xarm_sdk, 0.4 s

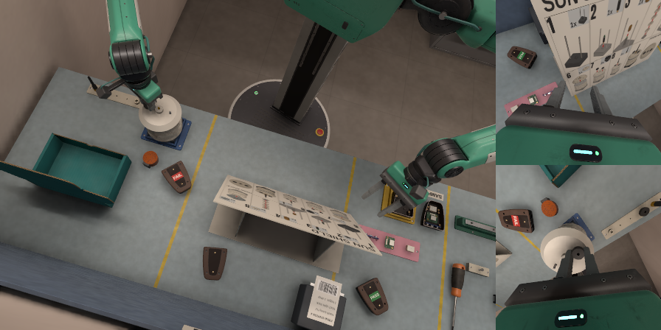R 561 -287 164, 0 1 -100, -17 -99 -1, 22. L 465 398 202, 54 -19 -82, -32 -95 1, 50. Base. Camera 849 134 1030, -32 -9 -94, -54 84 11
right.set_servo_cartesian([561.1, -287.3, 164.4, -179.4, 0.3, -9.5])
right.set_gripper_position(172)
left.set_servo_cartesian([465.1, 397.7, 202.2, 179.3, -34.6, -18.2])
left.set_gripper_position(390)
base.move(0.0, 0.0, 0.0)

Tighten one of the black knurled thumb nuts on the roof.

right.set_servo_cartesian([561.5, -288.0, 164.6, -180.1, 0.9, -62.4])
right.set_gripper_position(2)
left.set_servo_cartesian([465.0, 397.6, 202.4, 179.3, -34.7, -18.1])
base.move(-0.1, -0.1, 0.0)
